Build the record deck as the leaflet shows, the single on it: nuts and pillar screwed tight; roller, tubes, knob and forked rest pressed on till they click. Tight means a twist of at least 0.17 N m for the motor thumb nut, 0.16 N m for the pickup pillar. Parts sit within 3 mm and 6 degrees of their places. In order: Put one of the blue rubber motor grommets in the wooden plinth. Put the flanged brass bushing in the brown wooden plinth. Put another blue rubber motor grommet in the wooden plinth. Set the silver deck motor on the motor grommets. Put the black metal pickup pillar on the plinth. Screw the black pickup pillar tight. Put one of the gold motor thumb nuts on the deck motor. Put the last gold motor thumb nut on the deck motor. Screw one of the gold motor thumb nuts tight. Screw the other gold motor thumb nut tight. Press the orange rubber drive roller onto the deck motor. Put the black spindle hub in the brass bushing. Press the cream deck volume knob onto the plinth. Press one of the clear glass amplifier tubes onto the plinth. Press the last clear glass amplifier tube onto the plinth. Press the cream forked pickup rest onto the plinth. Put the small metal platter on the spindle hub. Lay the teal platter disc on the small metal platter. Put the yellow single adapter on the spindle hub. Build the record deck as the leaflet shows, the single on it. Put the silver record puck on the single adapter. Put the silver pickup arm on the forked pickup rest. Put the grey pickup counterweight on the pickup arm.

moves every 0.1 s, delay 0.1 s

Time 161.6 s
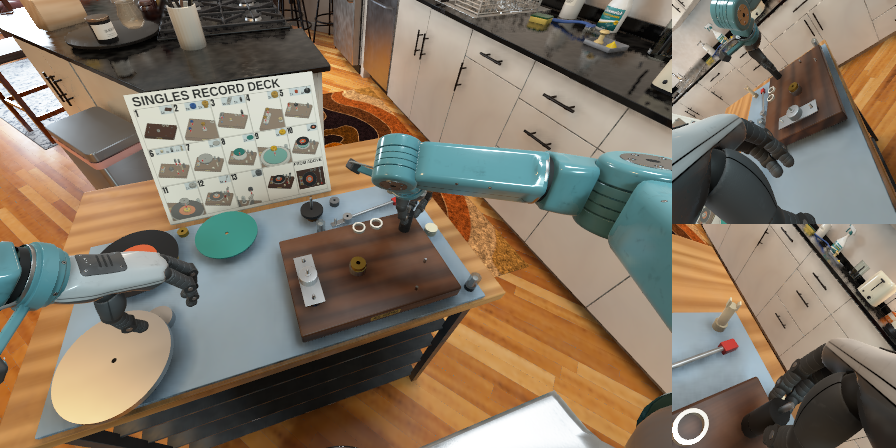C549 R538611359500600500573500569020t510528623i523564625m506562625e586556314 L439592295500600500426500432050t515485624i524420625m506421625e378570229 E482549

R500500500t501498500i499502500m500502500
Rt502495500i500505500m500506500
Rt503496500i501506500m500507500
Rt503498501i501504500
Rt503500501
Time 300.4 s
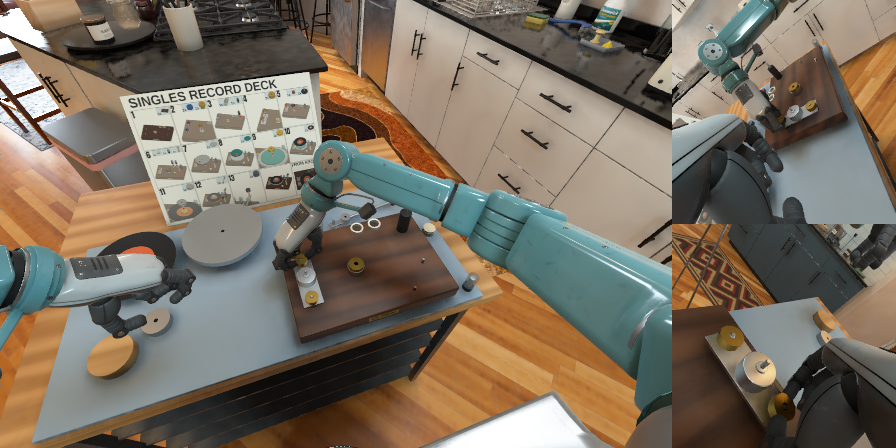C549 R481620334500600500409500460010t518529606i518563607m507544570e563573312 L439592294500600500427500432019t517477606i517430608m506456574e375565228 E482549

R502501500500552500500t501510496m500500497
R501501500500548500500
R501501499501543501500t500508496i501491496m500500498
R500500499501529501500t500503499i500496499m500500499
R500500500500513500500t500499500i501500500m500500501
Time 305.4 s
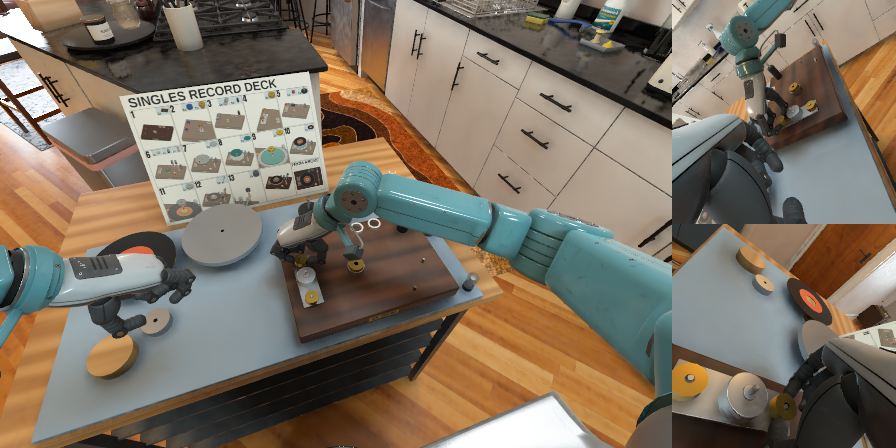C549 R481620334500600500400500494014t516526607i518566608m506544568e571574311 L439592294500600500427500432019t517477606i517430608m506456574e375565228 E482549

R499499500499446500500t500498500m500500502
R498499499499447500500t502505500i500495500m500500507
R498499498500452500500t502505500i501495500
R499499498500461500500t502504500i501495500
R500499499500479500500t500499499i500499499
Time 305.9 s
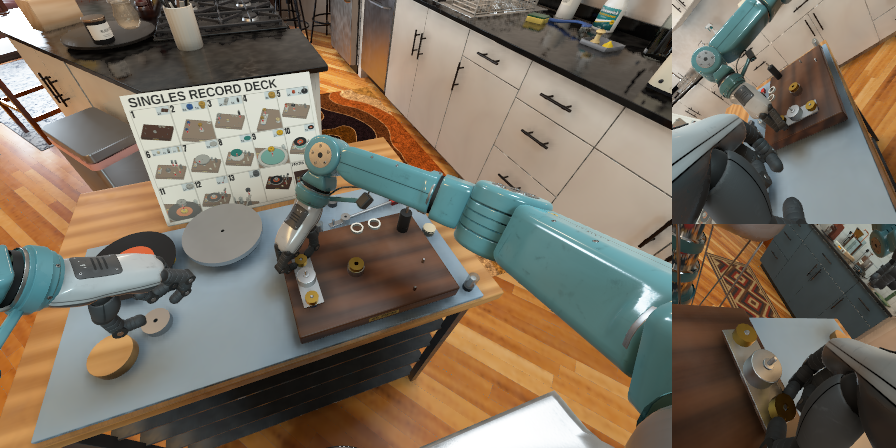C549 R481620334499600500442499419011t517528607i518564608m506544574e549567315 L439592294500600500427500432019t517477606i517430608m506456574e375565228 E482549

R500500500500498500500t500503498i501496498m500500498
R501501501501519499500t500508496i501492496m500500497
R501501501501535499500t501510496i502491495m500500497
R501501501500546500500m500500497
R502501501500552500500t501510496i502489495m500500497
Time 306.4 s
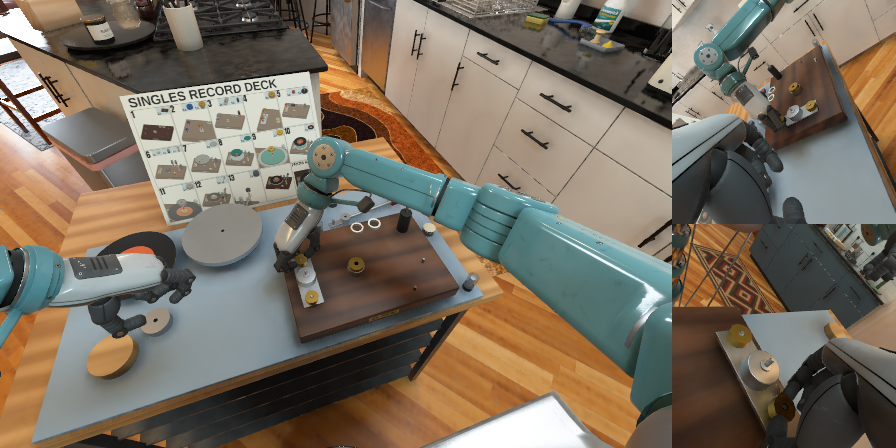C549 R481620334500600500415500447010t517529606i518563607m506544571e560571314 L439592294500600500427500432019t517477606i517430608m506456574e375565228 E482549

R502501500500553500500m500500497
R501501499500551500500m500500497e529514485
R501501499500547501500m500500497e517519483
R501501499500539501500
R500501500500523501500i502489495m500500497
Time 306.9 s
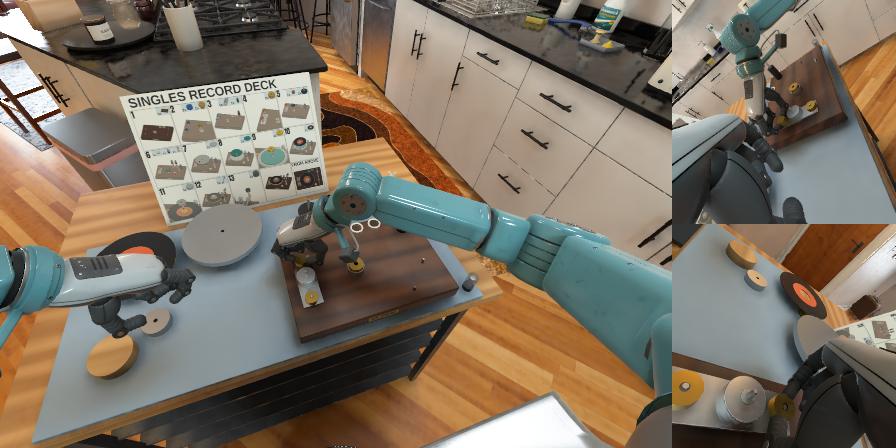C549 R481620334500600500405500531009t517530606i518563608m506544566e573579307 L439592294500600500427500432019t517477606i517430608m506456574e375565228 E482549

hold
hold
Rt501508497i501490496m500501498
R500501499500502499500t500504498i500495498m500501500
R500501499500500499500t500500499i501500500m500500501
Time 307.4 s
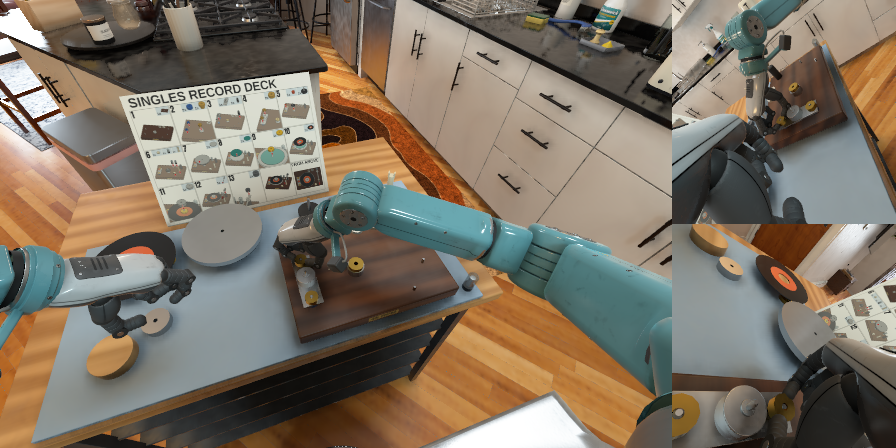C549 R481620334500600500408500539010t517530607i518563608m506545563e573580306 L439592294500600500427500432019t517477606i517430608m506456574e375565228 E482549

R499501499500485500500t500499500i501501500
R499501500500468500500t500498500i500502500
R499500501500456500500t500497501i500502500
R499500500500450500500t499496500i499503500
R499499500500447500500t499495500i499504500
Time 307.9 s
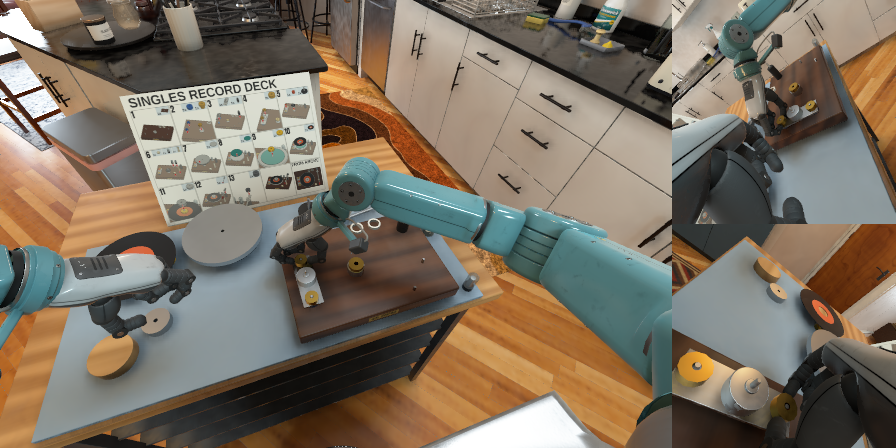C549 R481620334500600500402500480014t517526607i518566608m506544564e568574311 L439592294500600500427500432019t517477606i517430608m506456574e375565228 E482549

R499499500499447500500t500503500i499497500m500499510
R498499499499450500500t501505500i500495500
R499499498500457500500i501495500
R500499499500473500500t500501499i500499499
R500500500500492500500t500503498i501496498m500501499
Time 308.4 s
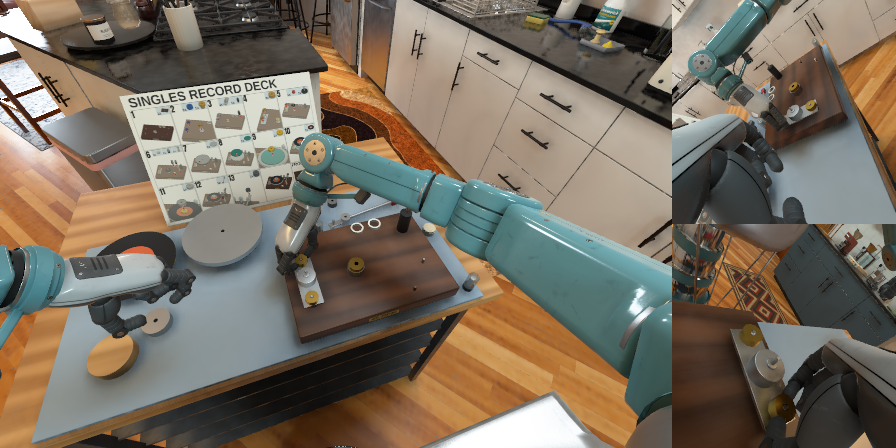C549 R481620334499600500446499416011t517528607i518564608m506543574e548567315 L439592294500600500427500432019t517477606i517430608m506456574e375565228 E482549

R500501500500513500500t500507497i501492496m500500497
R500501501501531499500t501510496i502490495m500500497
R501500501501544499500m500500497
R501501501500551500500t501511496i502489495m500500497
R502501501500552501500m500500497
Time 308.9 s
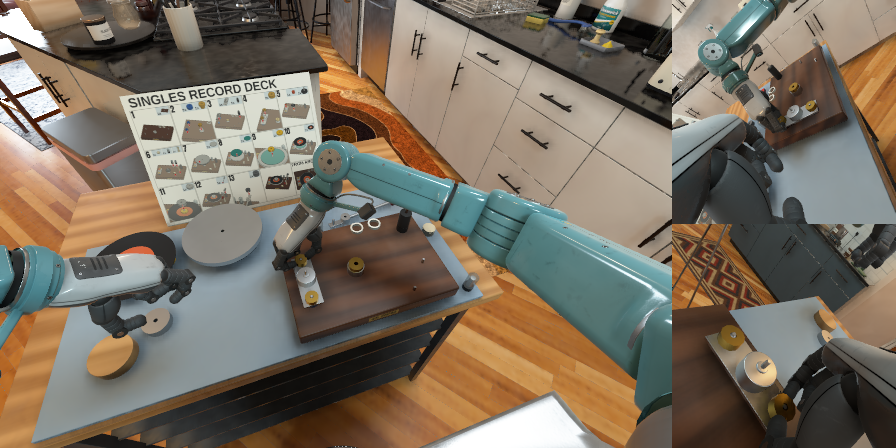C549 R481620334501600500408501460010t518529606i518563607m507543570e563573312 L439592294500600500427500432019t517477606i517430608m506456574e375565228 E482549

R502501500500552501500m500500497
R501501500500548500500
R501501500500542500500t501509496i502490496m500500498
R500501500501529501500t500504499i501496499m500500499
R500501500501513501500t500499500i500501500m500500501
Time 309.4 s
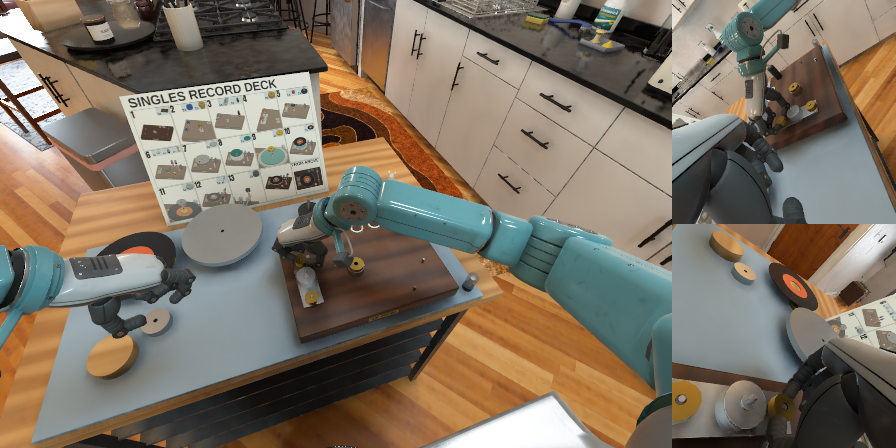C549 R481620334500600500407500537010t518529607i518564608m507543566e573578307 L439592294500600500427500432019t517477606i517430608m506456574e375565228 E482549

R499501499500491500500
R499501500500471499500t500498500i499502500
R499500500500458499500t500497500i499502499e491479516
R499500500499453500500t500495500i500504500
R499500501499450500500t500497500i500504500m500500502
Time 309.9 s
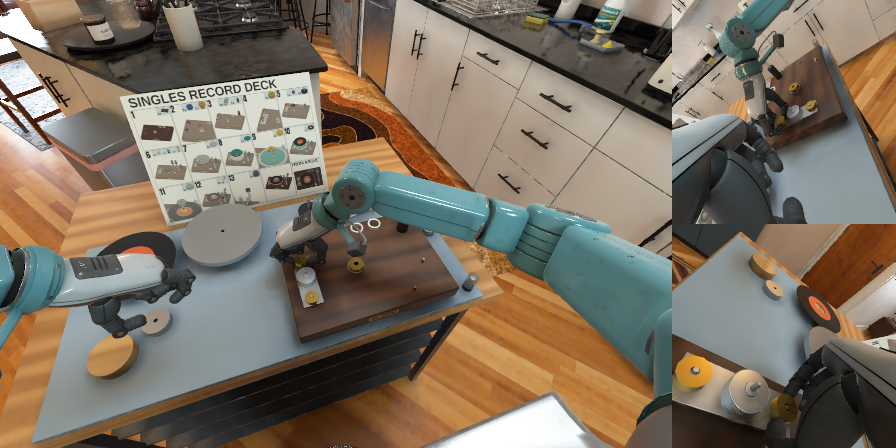C549 R481621334500600500401500486015t517525607i517567608m507543568e570572312 L439592294500600500427500432019t517477606i517430608m506456574e375565228 E482549

R499499500500447500500t500501500i500501500m500500507
R499499499500448501500t500505500i500495500
R499499499499454501500t500505500i500495500
R499499499500468500500t500505500i500495500
R499500499500486499500t500500499i500499500
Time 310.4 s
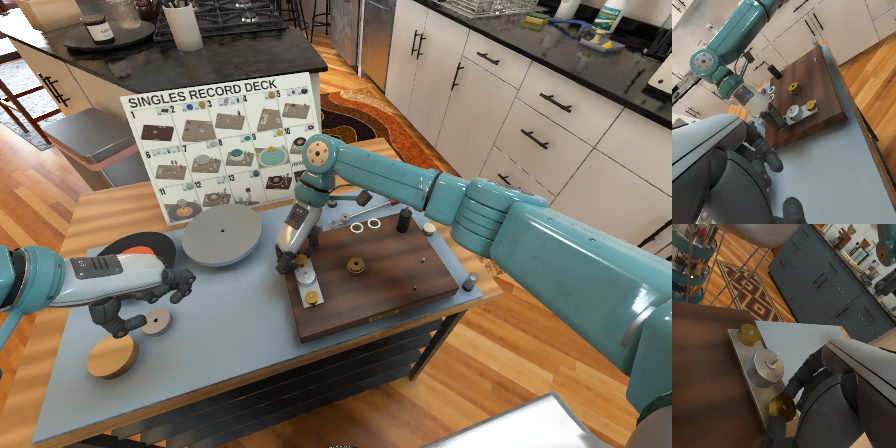C549 R481620334499600500444499417011t518528607i517565608m507543574e548566316 L439592294500600500427500432019t517477606i517430608m506456574e375565228 E482549

R500500500500507499500t500502498i501496498m500500499
R500500501501526499500t500506497i501492496m500500497
R501501501501540499500t501510496i502490495
R502501501501549500500m500500497e549510493
R502501500500552501500t502511496i502490496m500500497
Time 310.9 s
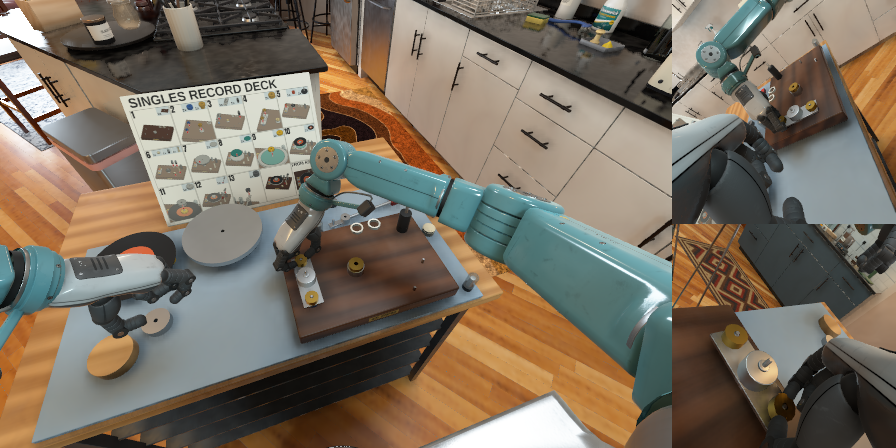C549 R481620334501600501411501454010t517529606i518563607m507543571e562570314 L439592294500600500427500432019t517477606i517430608m506456574e375565228 E482549

R502501500500552501500m500500497e537512488
R501501499500549500500m500500497e523519484
R501501499500545500500m500500497
R500501499500534501500t501505498i501494498m500500499
R500501499500518501500t500500499i500499500m500500502
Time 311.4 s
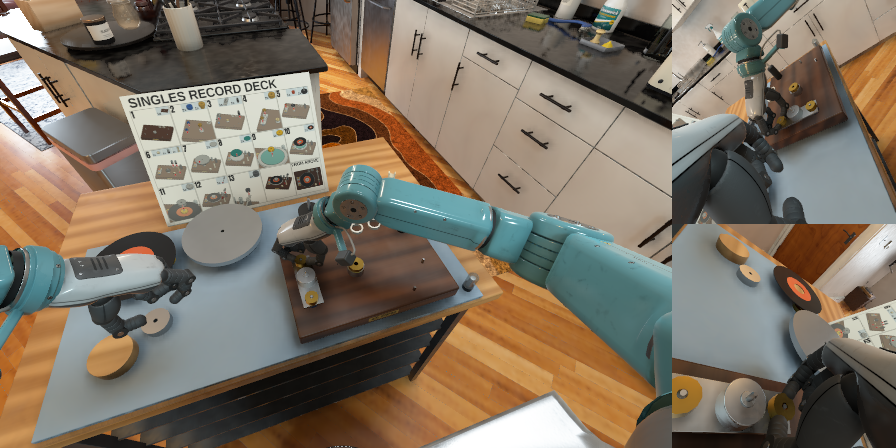C549 R481620334500600500406500535009t517529607i518563608m507544567e574578307 L439592294500600500427500432019t517477606i517430608m506456574e375565228 E482549

R499501499500497500500t500499500i500501500
R499501499500476499500t500498500i500502500
R499501500500462500500t500497500i500502499
R499500501500454500500t500497500i500502500
R499499501500450500500t499496500i499503500
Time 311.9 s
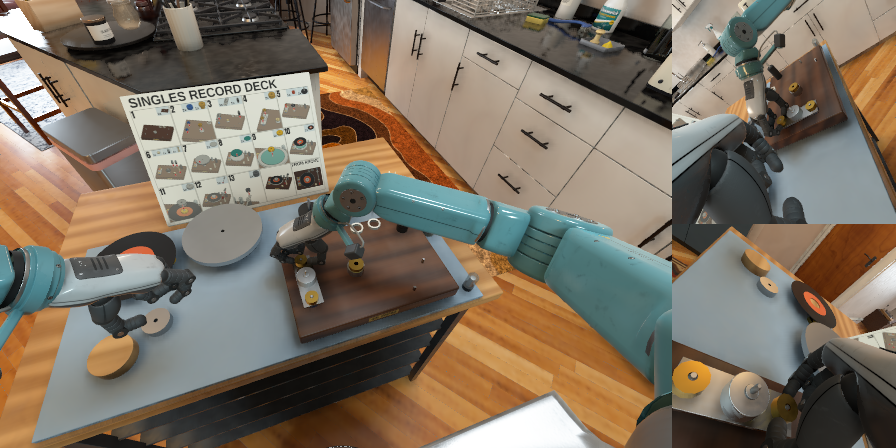C549 R481621334500600500400500491014t517526607i518566607m507544569e570573311 L439592294500600500427500432019t517477606i517430608m506456574e375565228 E482549

R499500500500448500500t500498500i499503500m500500501
R499500499499448501500t501505500i500495500m500500505
R499499499499452500500t501505500i500495500
R499499499500463500500t501504500i500495500
R500499499500481500500t501500500i500499500
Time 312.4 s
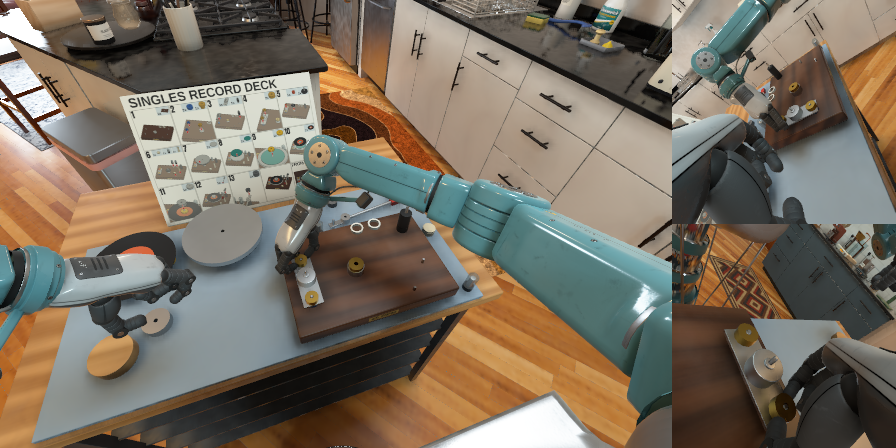C549 R481620334499600500442499418011t517528607i518564608m507543574e549567315 L439592294500600500427500432019t517477606i517430608m506456574e375565228 E482549

R500500500500500500500t500502498i500497498
R500501501501521499500t500506497i501493496m500500497e523504500
R501501501501537499500t501510496i502490495
R502500501500547500500m500500497
R502501501500552500500t501510496i502489496m500500497
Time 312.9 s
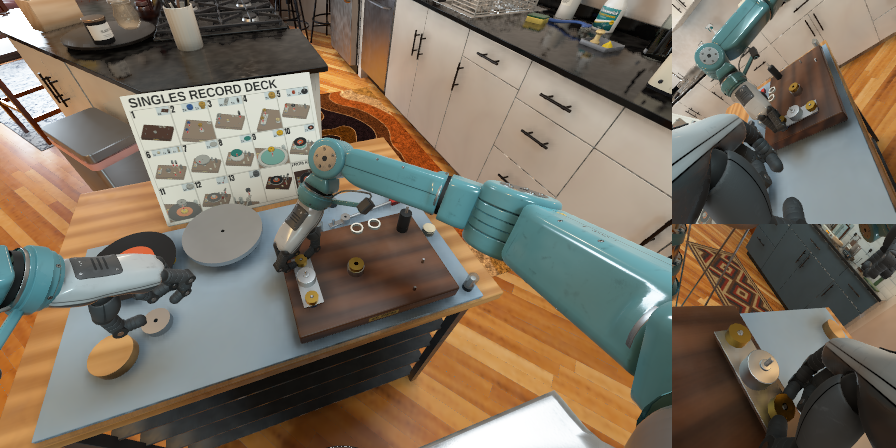C549 R481620334500600500414500449010t517529606i518563607m507544571e561570314 L439592294500600500427500432019t517477606i517430608m506456574e375565228 E482549

R502501500500552500500m500500497
R501501499500550501500m500500497e526524480
R501501499500546501500m500500497e513530477
R501501499500539501500t500506497i501493497m500500499
R500501499500524500500t500501499i500498499m500500501
